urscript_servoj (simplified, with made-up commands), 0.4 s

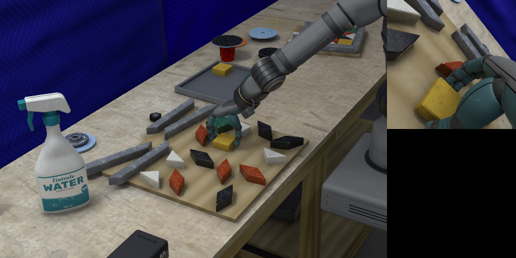R joints -55 5 -19 124 -45 27 71, 421 206 33, 0 1 -100, 100 2 0, 53, tips 13 6 104, 20 72 105, 5 72 105. Torso joints 510. Base. Camera -267 1331 802, 50 -72 -49, -83 -55 -4
servoj([-0.9585, 0.0855, -0.3333, 2.1676, -0.7776, 0.4648, 1.2448])
rq_move(86)
set_thumb([0.013, 0.006, 0.104])
set_index([0.020, 0.072, 0.105])
set_middle([0.005, 0.072, 0.105])
set_torso([0.510])
set_base([0.000, 0.000, 0.0000])

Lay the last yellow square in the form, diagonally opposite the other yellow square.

servoj([-0.9590, 0.0864, -0.3330, 2.1669, -0.7782, 0.4649, 1.2467])
rq_move(121)
set_thumb([0.013, 0.012, 0.104])
set_index([0.020, 0.067, 0.105])
set_middle([0.005, 0.067, 0.105])
set_base([0.000, 0.000, 0.0001])
